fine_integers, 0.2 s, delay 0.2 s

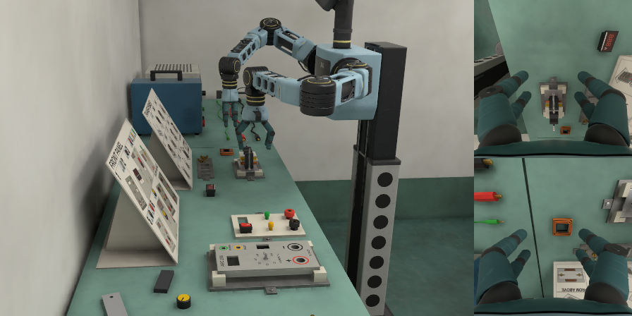R 420 -233 131, -1 -1 -100, 3 100 -1, 76, tips 19 -46 131, 19 46 131, -19 46 131, -19 -46 131. L 376 168 151, 1 -1 -100, 100 -3 1, 72, tips 19 44 131, 19 -44 131, -19 -44 131, -19 44 131. Base. Camera 608 1778 635, -10 -94 -31, -99 10 1
42006,-23274,13088,-406,-31323,157,7573,1857,-4611,13127,1857,4583,13102,-1857,4580,13103,-1857,-4583,13101,37637,16848,15119,22492,21751,-41,7198,1857,4405,13077,1857,-4413,13108,-1857,-4406,13092,-1857,4406,13088,0,0,0

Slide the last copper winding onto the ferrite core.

43371,-20470,7278,-440,-31418,17,7605,1857,-4562,13064,1857,4556,13084,-1857,4556,13084,-1857,-4557,13084,37689,22940,15815,22533,21798,-7,7266,1857,4394,13080,1857,-4441,13108,-1857,-4481,13090,-1857,4481,13086,1,-3,1
